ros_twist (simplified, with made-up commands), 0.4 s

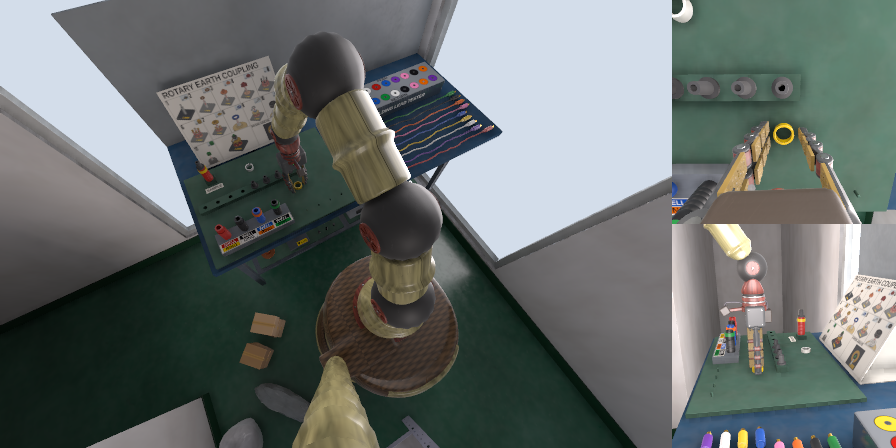R 593 23 895, 0 0 -100, 4 -100 0, 47. Camera 31 163 1737, 36 -20 -91, -48 -88 0

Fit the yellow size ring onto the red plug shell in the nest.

twist: {linear: {x: 0.000, y: 0.001, z: -0.002}, angular: {x: 0.00, y: 0.00, z: 0.00}}
gripper: {position: 0.024}
